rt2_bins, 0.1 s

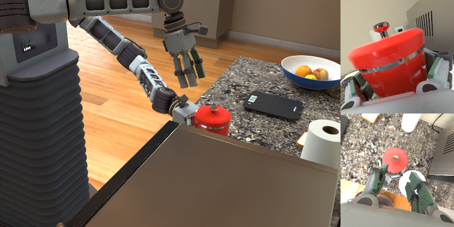R 752 -34 287, 38 2 -92, 3 -100 -1, 56. L 833 -19 111, 94 -33 -8, -33 -94 -1, 106. Camera 1134 -982 753, -37 78 -50, 89 45 4

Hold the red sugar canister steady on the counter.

0 136 132 126 127 126 127 128 128 128 128 128 128 128 34
